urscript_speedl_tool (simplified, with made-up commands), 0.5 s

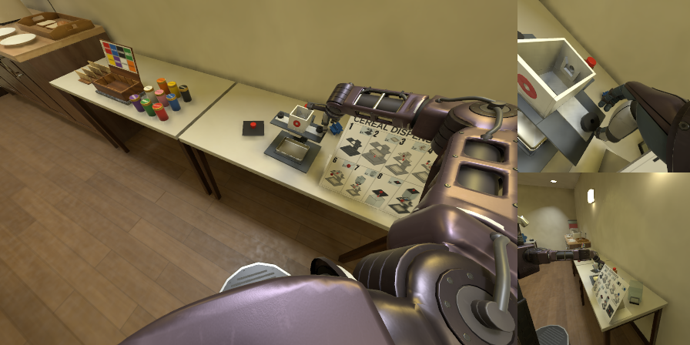R 251 452 522, 0 100 0, 38 0 92, 33, tips 6 18 104, 20 64 106, 6 65 105, -9 34 55, -19 34 49. Base. Camera 636, 0 83 56, 100 0 0

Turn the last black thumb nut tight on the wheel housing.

speedl(in_tool([0.041, 0.016, 0.001, 0.00, 0.00, 0.00]), a=5)
rq_move(121)
set_thumb([0.010, -0.006, 0.000])
set_index([0.000, 0.000, 0.000])
set_middle([0.000, 0.000, 0.000])
set_ring([0.000, 0.000, 0.000])
set_little([0.000, 0.000, 0.000])
set_base([0.000, 0.000, 0.000])
